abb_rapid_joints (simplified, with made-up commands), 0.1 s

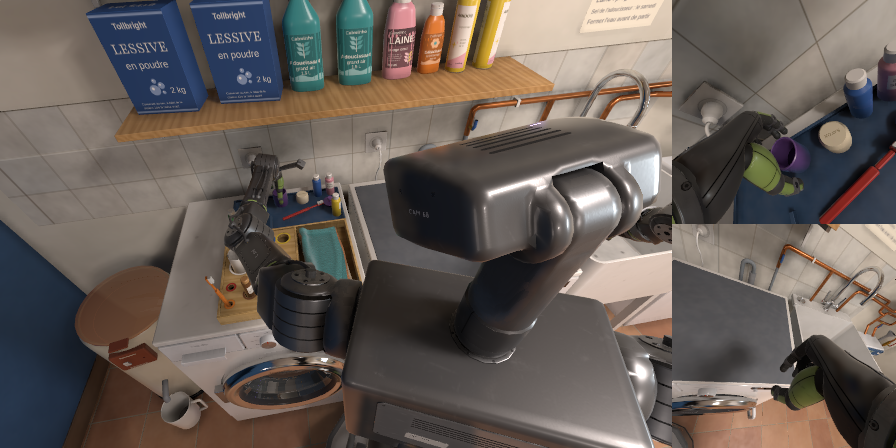R joints 48 79 -38 128 70 -70 50, 426 -286 213, 0 18 -98, 100 1 1, 13, tips 15 27 125, 15 67 126, 6 44 74, -9 40 66, -21 39 60. L joints 56 46 -38 44 46 -55 17, 621 557 56, -1 0 -100, -89 -45 1, 73, tips 15 -3 125, 24 -90 125, 7 -91 125, -10 -40 66, -21 -39 60. Torso joints 466. Base. Camera -166 101 788, 67 21 -72, 26 -96 -5
T_ROB_R: MoveAbsJ [48.3,78.6,-38.1,128.2,69.8,-70.4,50.2], v10, fine, tool0;
T_ROB_R: g_MoveTo 12.8;
T_ROB_R: Set_thumb [15.0,27.3,124.8];
T_ROB_R: Set_index [15.1,66.7,125.7];
T_ROB_R: Set_middle [6.2,43.5,73.8];
T_ROB_R: Set_ring [-9.5,40.3,65.6];
T_ROB_R: Set_little [-21.4,39.2,59.7];
T_ROB_L: MoveAbsJ [56.3,46.4,-37.6,44.1,45.6,-55.2,16.6], v10, fine, tool0;
T_ROB_L: g_MoveTo 72.8;
T_ROB_L: Set_thumb [15.0,-2.9,124.6];
T_ROB_L: Set_index [23.9,-90.4,125.3];
T_ROB_L: Set_middle [6.7,-91.1,125.2];
T_ROB_L: Set_ring [-9.8,-40.2,66.4];
T_ROB_L: Set_little [-20.8,-38.9,59.6];
Set_torso [465.8];
Set_base [0.0,0.0,0.0];

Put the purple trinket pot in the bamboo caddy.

T_ROB_R: g_MoveTo 12.4;
T_ROB_R: Set_thumb [15.1,27.4,124.8];
T_ROB_R: Set_index [14.9,66.3,125.7];
T_ROB_R: Set_middle [5.8,43.1,73.5];
T_ROB_R: Set_ring [-9.5,40.5,65.6];
T_ROB_R: Set_little [-20.8,39.2,59.2];
T_ROB_L: MoveAbsJ [56.3,46.4,-37.7,44.1,45.5,-55.2,16.7], v10, fine, tool0;
T_ROB_L: g_MoveTo 64.7;
T_ROB_L: Set_thumb [15.0,-6.9,124.6];
T_ROB_L: Set_index [23.9,-85.4,125.3];
T_ROB_L: Set_middle [6.7,-86.1,125.2];
T_ROB_L: Set_ring [-9.9,-41.0,65.9];
T_ROB_L: Set_little [-20.5,-38.9,59.7];
Set_base [0.0,-0.1,0.0];
